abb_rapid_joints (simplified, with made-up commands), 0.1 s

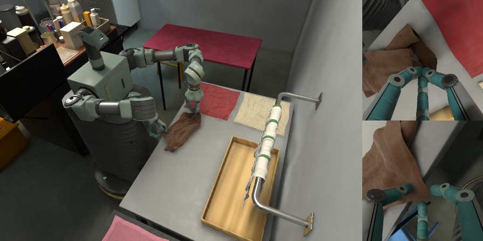R joints 107 -1 -120 144 -159 108 115, 360 -26 775, 58 0 -82, -82 0 -58, 33, tips 0 -28 146, 20 11 145, -19 11 145. L joints 94 28 -79 98 -130 127 105, 497 113 880, 0 0 -100, 19 98 0, 0, tips 0 7 149, 8 -4 149, -8 -4 150. Torso joints 201. Base. Camera 839 -731 1769, -31 61 -73, 91 41 -4
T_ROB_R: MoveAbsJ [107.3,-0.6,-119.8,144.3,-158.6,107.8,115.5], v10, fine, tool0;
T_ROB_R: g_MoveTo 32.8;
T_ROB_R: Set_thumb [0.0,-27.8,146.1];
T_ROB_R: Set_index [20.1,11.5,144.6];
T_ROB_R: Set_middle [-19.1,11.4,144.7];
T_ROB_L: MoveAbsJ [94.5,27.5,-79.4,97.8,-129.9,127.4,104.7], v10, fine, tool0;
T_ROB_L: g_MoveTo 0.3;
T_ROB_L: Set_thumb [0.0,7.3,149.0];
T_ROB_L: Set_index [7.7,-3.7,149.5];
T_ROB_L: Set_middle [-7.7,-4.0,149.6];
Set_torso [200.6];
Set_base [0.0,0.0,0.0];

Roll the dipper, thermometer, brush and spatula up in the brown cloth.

T_ROB_R: MoveAbsJ [107.6,0.3,-119.3,143.8,-157.7,106.9,114.5], v40, fine, tool0;
T_ROB_R: g_MoveTo 25.4;
T_ROB_R: Set_thumb [0.0,-22.7,144.9];
T_ROB_R: Set_index [17.3,10.2,144.0];
T_ROB_R: Set_middle [-17.7,10.1,143.9];
T_ROB_L: g_MoveTo 10.3;
T_ROB_L: Set_thumb [0.0,-9.4,140.1];
T_ROB_L: Set_index [-13.2,7.3,136.5];
T_ROB_L: Set_middle [13.2,7.0,136.7];
